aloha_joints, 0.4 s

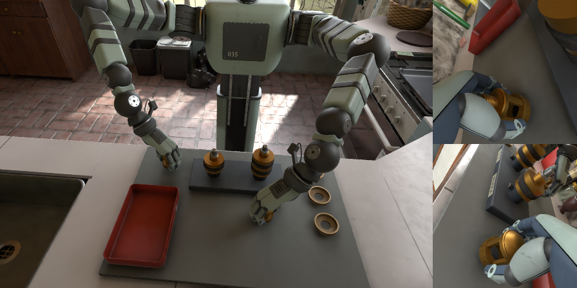R joints 128 48 27 110 14 -18 -93, 473 -206 35, 0 0 -100, 43 90 0, 34, tips 11 17 104, 18 64 105, 3 62 105, -10 58 102. L joints 103 19 53 65 23 -30 -88, 622 71 37, 0 0 -100, -43 90 0, 34, tips 13 -17 104, 18 -65 105, 3 -64 105, -11 -59 102. Torso joints 782. Base. Camera 994 -29 610, -73 -5 -69, -8 100 1
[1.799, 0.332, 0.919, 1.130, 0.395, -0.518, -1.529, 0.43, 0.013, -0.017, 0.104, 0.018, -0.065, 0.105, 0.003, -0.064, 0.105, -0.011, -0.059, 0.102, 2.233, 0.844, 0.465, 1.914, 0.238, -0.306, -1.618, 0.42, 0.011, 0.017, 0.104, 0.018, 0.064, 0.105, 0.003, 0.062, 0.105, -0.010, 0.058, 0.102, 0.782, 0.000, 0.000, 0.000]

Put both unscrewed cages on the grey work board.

[1.779, 0.322, 0.915, 1.114, 0.383, -0.512, -1.528, 0.24, 0.013, -0.022, 0.103, 0.018, -0.062, 0.104, 0.003, -0.062, 0.105, -0.011, -0.058, 0.102, 2.208, 0.841, 0.461, 1.902, 0.221, -0.300, -1.630, 0.23, 0.011, 0.022, 0.104, 0.018, 0.061, 0.105, 0.003, 0.061, 0.105, -0.010, 0.058, 0.102, 0.782, 0.000, 0.000, 0.000]
